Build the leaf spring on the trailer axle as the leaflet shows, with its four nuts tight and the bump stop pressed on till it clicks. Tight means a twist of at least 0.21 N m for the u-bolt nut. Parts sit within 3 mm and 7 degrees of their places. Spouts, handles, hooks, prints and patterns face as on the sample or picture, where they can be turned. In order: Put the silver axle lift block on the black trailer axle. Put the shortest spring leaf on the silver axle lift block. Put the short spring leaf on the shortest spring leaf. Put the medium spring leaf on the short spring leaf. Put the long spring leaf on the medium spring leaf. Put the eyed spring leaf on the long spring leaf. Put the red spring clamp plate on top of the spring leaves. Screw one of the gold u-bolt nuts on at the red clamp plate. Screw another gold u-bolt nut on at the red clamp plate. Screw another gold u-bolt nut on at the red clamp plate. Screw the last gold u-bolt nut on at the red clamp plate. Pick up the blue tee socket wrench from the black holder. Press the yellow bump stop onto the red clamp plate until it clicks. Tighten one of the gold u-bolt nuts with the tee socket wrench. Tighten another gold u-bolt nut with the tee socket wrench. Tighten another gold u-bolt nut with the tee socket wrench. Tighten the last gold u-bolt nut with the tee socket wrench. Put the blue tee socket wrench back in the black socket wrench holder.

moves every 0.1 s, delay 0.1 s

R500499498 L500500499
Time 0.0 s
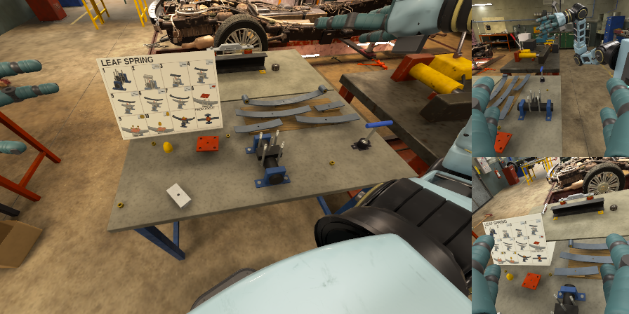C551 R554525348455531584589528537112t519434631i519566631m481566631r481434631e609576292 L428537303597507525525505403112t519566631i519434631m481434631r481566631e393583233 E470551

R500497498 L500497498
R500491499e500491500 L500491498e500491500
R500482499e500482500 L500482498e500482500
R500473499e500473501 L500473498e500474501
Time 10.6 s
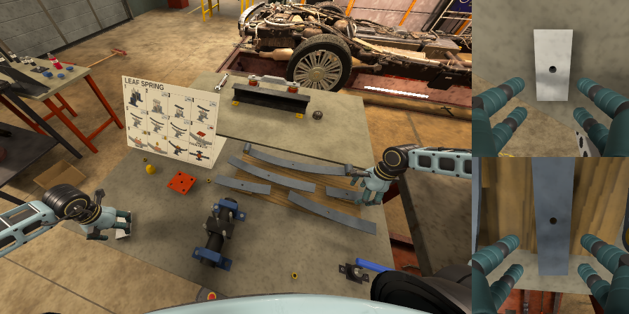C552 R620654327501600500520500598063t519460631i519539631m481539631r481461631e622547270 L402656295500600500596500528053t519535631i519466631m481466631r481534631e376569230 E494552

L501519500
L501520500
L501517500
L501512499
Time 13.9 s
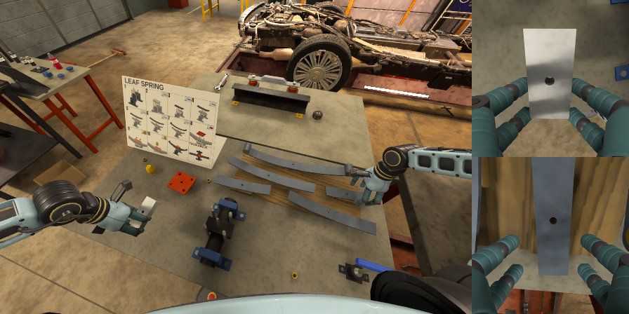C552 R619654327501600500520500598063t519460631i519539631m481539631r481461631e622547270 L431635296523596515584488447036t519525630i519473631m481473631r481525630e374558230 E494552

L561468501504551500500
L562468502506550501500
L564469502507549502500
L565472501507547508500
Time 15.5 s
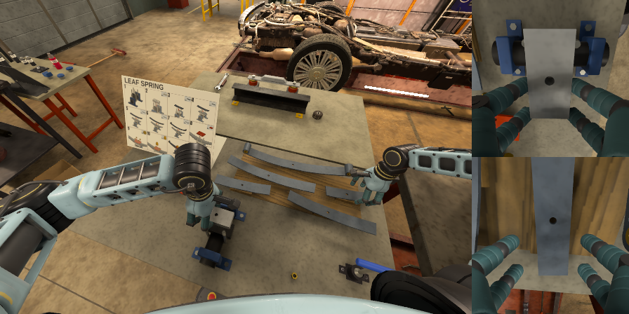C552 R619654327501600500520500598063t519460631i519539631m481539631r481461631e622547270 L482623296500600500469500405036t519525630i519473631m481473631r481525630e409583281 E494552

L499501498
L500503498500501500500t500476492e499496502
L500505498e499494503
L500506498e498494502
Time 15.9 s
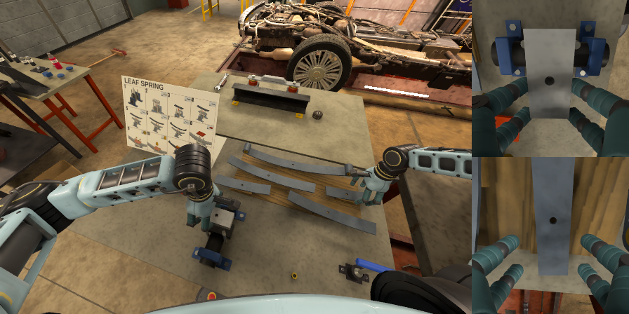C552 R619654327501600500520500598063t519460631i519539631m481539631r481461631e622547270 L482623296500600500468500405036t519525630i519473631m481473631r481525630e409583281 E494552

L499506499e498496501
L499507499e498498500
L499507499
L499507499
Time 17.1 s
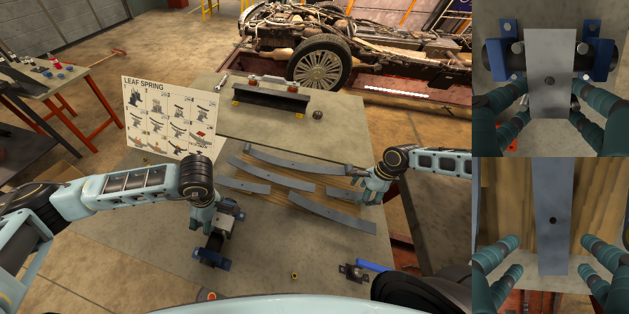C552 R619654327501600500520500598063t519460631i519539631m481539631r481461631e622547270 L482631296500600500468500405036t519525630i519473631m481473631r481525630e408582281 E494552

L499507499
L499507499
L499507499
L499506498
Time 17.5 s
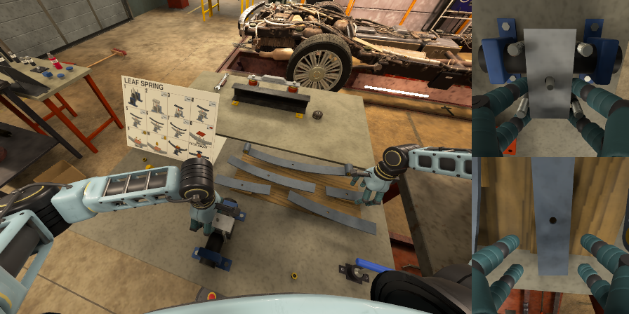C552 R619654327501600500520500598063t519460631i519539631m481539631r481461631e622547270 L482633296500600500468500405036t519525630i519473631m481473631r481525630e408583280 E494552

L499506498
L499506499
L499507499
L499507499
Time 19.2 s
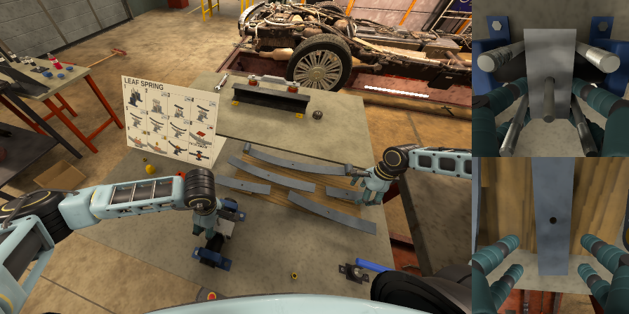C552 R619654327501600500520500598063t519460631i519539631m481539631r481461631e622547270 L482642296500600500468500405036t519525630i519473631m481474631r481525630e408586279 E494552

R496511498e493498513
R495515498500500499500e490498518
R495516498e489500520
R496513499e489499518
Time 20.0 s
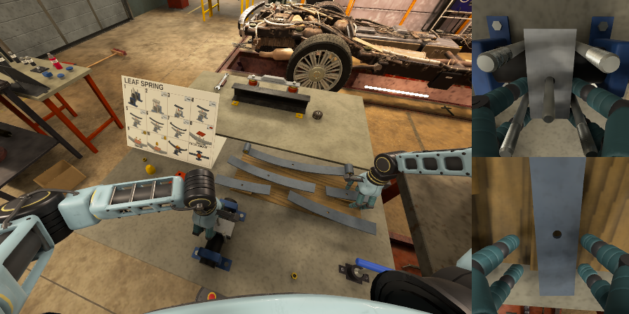C552 R617661326501600500522500598063t519460631i519539631m481539631r481461631e617545279 L482642296500600500468500405036t519525630i519473631m481474631r481526630e408586279 E494552

R497499489500507500500
R500499499500502500500
R502499508500499500500
R502499509500498500500 Lt500477492i500539480
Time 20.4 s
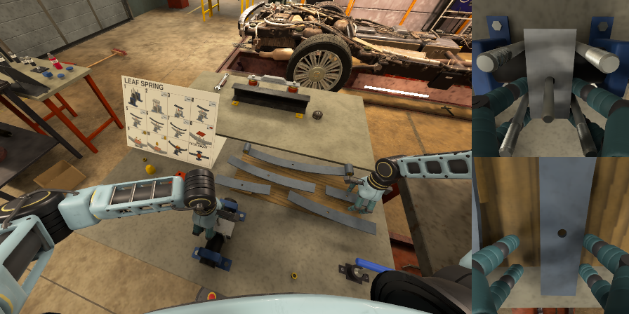C552 R617661323501600500531500595064t519460631i519540631m481540631r481461631e617544278 L482642296500600500468500405036t519525630i519473631m481474631r481525630e408586279 E494552

hold
hold
hold
hold
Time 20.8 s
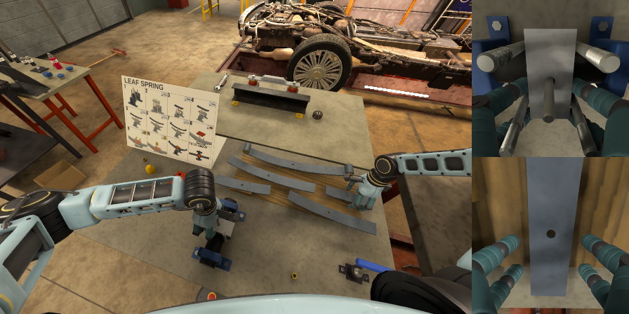C552 R617661325501600500529500596063t519460631i519540631m481540631r481461631e617545279 L482642296500600500468500405036t519526630i519474631m481474631r481526630e408586279 E494552

hold
Re504505495
Re507508490
hold
hold
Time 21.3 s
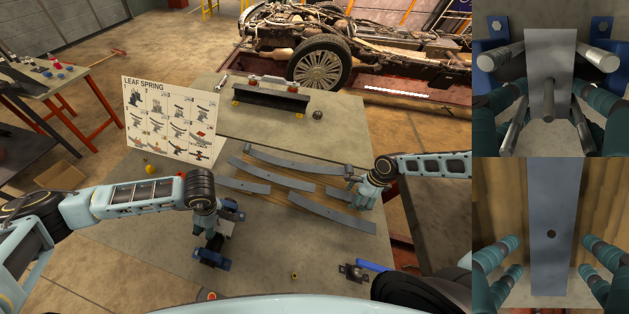C552 R617661325501600500529500596063t519460631i519540631m481540631r481461631e618546277 L482642296500600500468500405036t519526630i519474631m481474631r481526630e408586279 E494552

hold
hold
Rt500503500i500497500m500497500r500503500 Lt500480493i500534484m500534484r500468486
Rt500505500i500496500m500496500r500505500 L499499499t500491498i500515496m500515496r500486496
Rt500505500i500495500m500495500 Lt500501500i500499500m500499500r500501500
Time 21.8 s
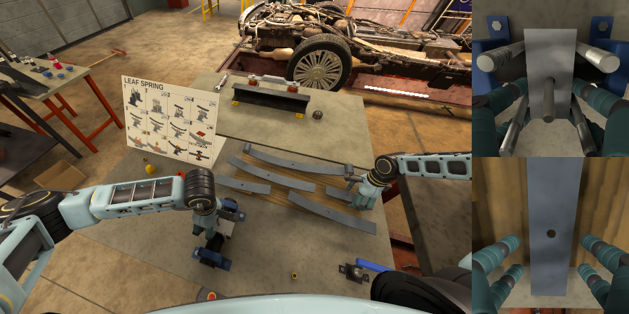C552 R617661325501600500529500596061t519462631i519539631m481539631r481462631e618547276 L482642296500600500468500405036t519526630i519474631m481474631r481526630e408586279 E494552

Rt500505500i500495500m500495500r500505500 Lt500503500i500497500m500497500r500503500
Rt500505500i500495500m500495500r500505500 Lt500504500i500496500m500496500r500504500
Rt500505500i500495500m500495500r500505500 L500499499t500510500i500491500m500491500r500510500
Rt500505500i500495500m500495500r500505500 L500498499
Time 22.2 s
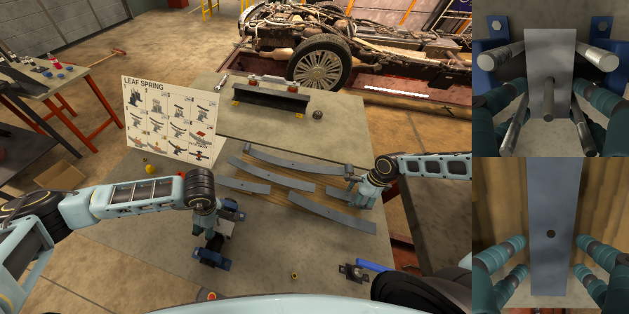C552 R617661325501600500529500596049t519468631i519533632m481533632r481468632e618547276 L482642296500600500468500405044t519530630i519470631m481470631r481530631e408586279 E494552

Rt500505500i500495500m500495500r500506500 Lt500506500r500506500
Rt500505500i500494500m500494500r500506500 L499498499i500498500
Rt500506500i500494500m500494500r500500499 L499498499
Rt500501499i500498499m500498499r500502499
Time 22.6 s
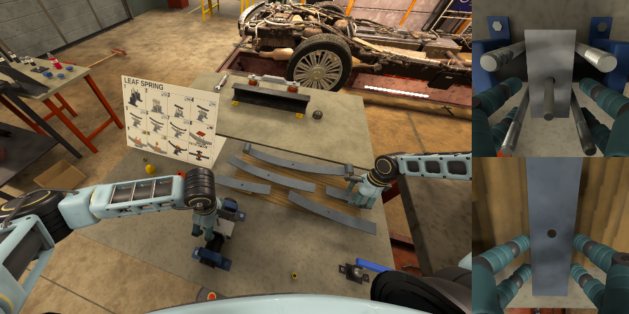C552 R617661325501600500530500596040t519473631i519529632m481528632r481472632e618547276 L482642296500600500468500405058t519537631i519463631m481463631r481537631e408586279 E494552

Rt500509497i500485496m500485496r500516496
Rt500518494i500472490m500473490r500530490
Rt500524491i500463484m500464484r500537484
hold
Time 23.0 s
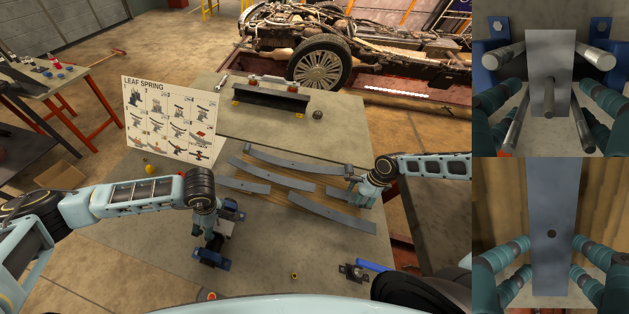C552 R617661325501600500530500596037t519475631i519528631m481527631r481474631e618547276 L482641296500600500468500405058t519537631i519463631m481463631r481537631e408586279 E494552

R499497499 L499499499
R499493499 L499494499
R499487499 L499486499
R497476497502500498500 L499476499
R494466494505500497500 L499467499
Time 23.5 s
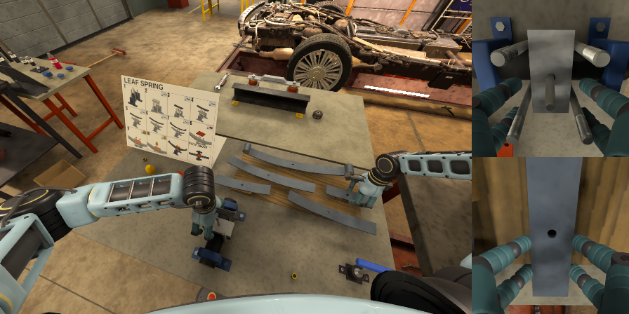C552 R617659325502600500530500596036t519475630i519528631m481526631r481474631e619546275 L482639296500600500468500405058t519537631i519463631m481463631r481537631e407585279 E494552

R489457491510500494500 L499461498
R482454487513500493500e506463468 L498459500501500499500
R477454483508500498500e498459477 L494460509503497495500
R474455480500500504500e494461483 L489465520505494490500
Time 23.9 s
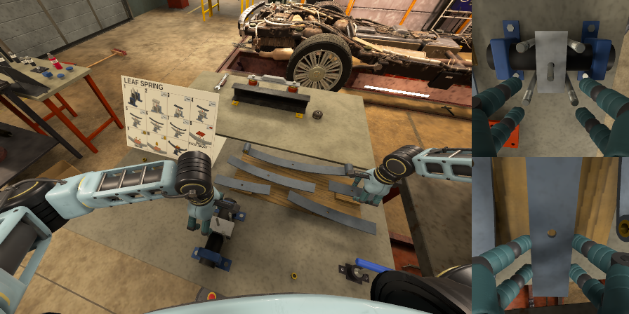C552 R614646323508599511529487595036t519475630i519528631m481526631r481474631e622538265 L482626296501600501468501405058t519537631i519463631m481463631r481537631e407581282 E494552

R475460479492500507500 L485475530508491486500
R476465481489500507500 L484487534511490484500
R481474485490500505500 L483498538514489486500
R486482489 L482504542515488490500
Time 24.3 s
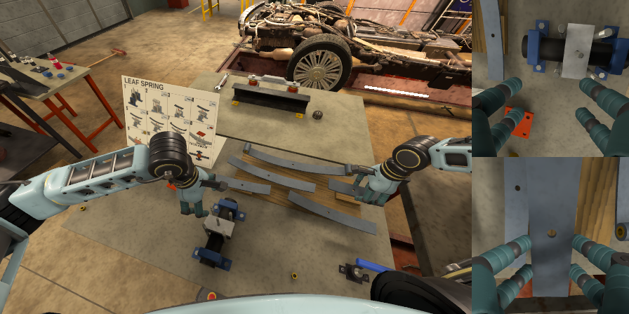C552 R606633316502600504529495595036t519475630i519528631m481526631r481474631e620527260 L479618307516598511479514403058t519537631i519463631m481463631r481537631e400577277 E494552

R492489493 L481509546515486498500
L481513549513483504500
L479517553509481505500
L478521556506481503500
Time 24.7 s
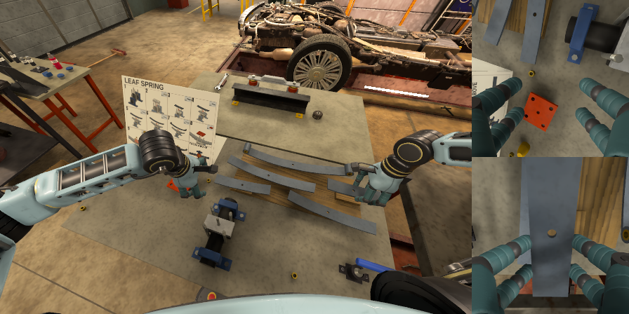C552 R604630314501600500529500596036t519475630i519528631m481527631r481474631e620524259 L473621323515595528496529404058t519537631i519463631m481463631r481537631e396577274 E494552

L477526558503481501500
L477531556501481499500e518512510
L480537549501483498500
L483541540502486497500
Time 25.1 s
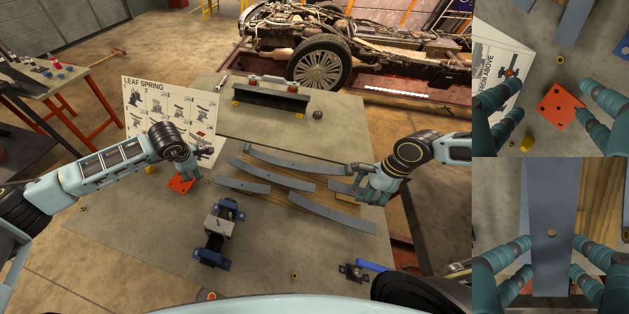C552 R603630314501600500529500596036t519475630i519528631m481527631r481474631e620524259 L465630342507594533516531406058t519537631i519463631m481463631r481537631e400579277 E494552

L489537525503490497500
L494529513503494498500
L497517504503497499500
hold
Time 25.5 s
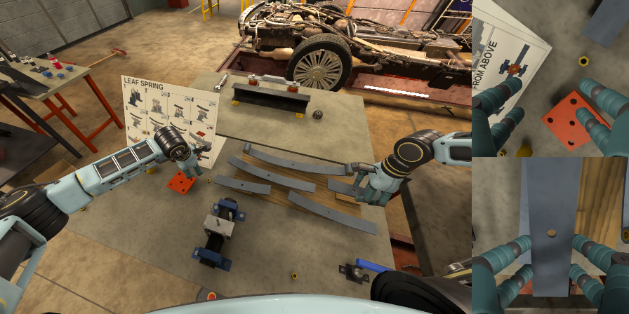C552 R603630314501600500529500596036t519475630i519528631m481527631r481474631e619524259 L462642351506593535528533410058t519537631i519463631m481463631r481537631e404584277 E494552

hold
hold
hold
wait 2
R498498499
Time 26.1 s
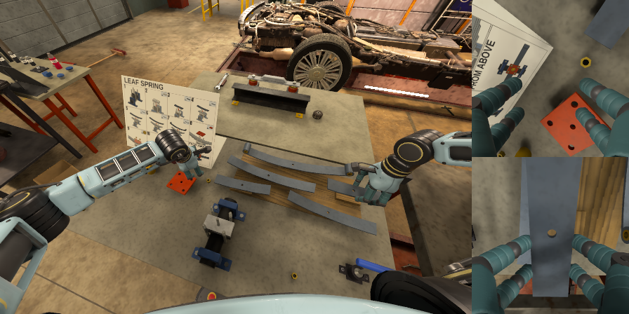C552 R603630314501600500529500596036t519475630i519528631m481527631r481474631e620524259 L462643352506593537528534410058t519537631i519463631m481463631r481537631e404585277 E494552

R497499499
hold
hold
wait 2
R497498496500501500500
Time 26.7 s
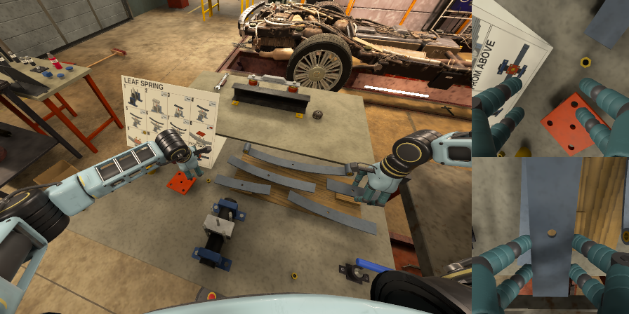C552 R603630314501600500529500596036t519475630i519528631m481527631r481474631e620524259 L462643352506593537528534410058t519537631i519463631m481463631r481537631e404585277 E494552

R492501490500503500500e505507495
R482505481500505500500e511516487
R467508473500507501500e517532480
R450509470500506501500e519547481
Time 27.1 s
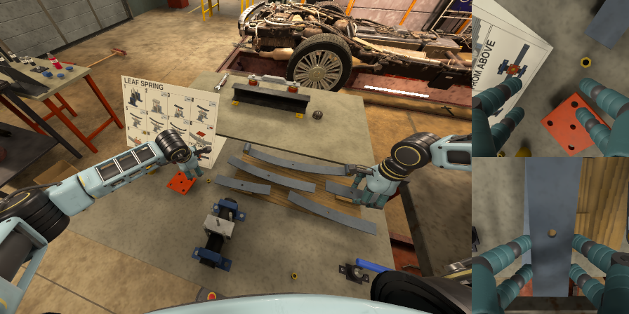C552 R601632312501600500532500595036t519475630i519528631m481527631r481474631e621526257 L462643352506593537528534410058t519537631i519463631m481463631r481537631e404585277 E494552

R437506475e518563487
R431500483e513576497
R430492492501498500500e504582508
R432485499501496500500e494580520
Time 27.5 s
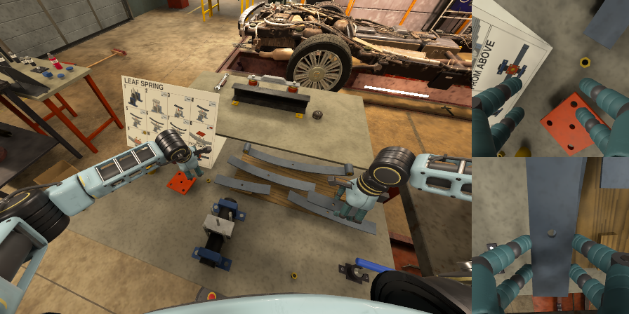C552 R583634303500600499537501593036t519475630i519528631m481527631r481474631e627544252 L462643352506593537528534410058t519537631i519463631m481463631r481537631e404585277 E494552

R437478504501495501500e484572529 L499500499
R443474507500494501500e477560536
R451472507500495501500e474546538
R461475506500496500500e476532534
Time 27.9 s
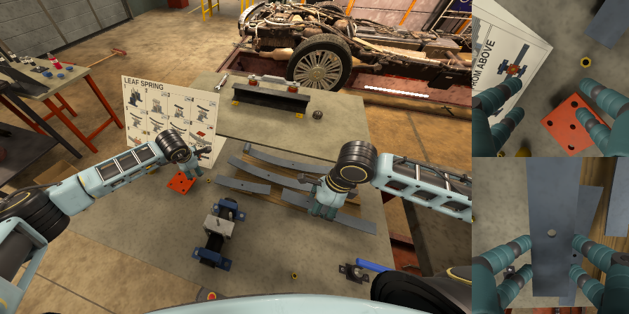C552 R561628304500600500533500595036t519475630i519528631m481527631r481474631e624569260 L462643352506593537528534410058t519537631i519463631m481463631r481537631e405585277 E494552

R474480504
R485487502
R494494500500499501500
hold
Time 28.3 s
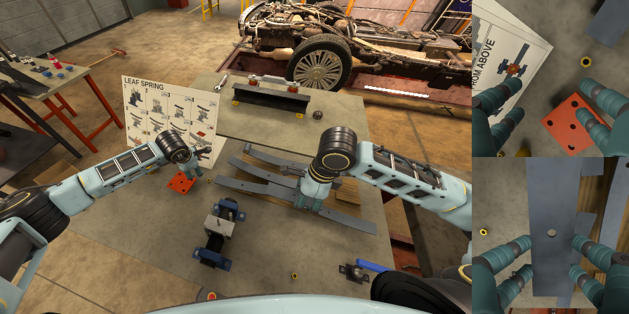C552 R551622306501600500529500596036t519475630i519528631m481527631r481474631e617578269 L462643352506593537528534410058t519537631i519463631m481463631r481537631e405585277 E494552

hold
hold
hold
hold
hold
